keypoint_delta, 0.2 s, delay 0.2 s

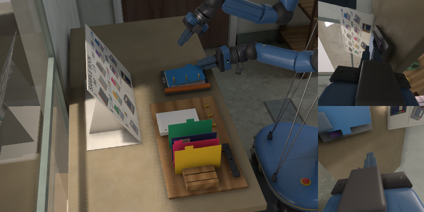R 44 1001 1604, -63 76 -15, -76 -65 -11, 0. L 121 1060 1515, -97 13 -22, 13 99 1, 12. Base. Camera 1109, -3 64 77, 100 5 0

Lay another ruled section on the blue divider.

R501499499 L518489500499510520496511520 B500500500
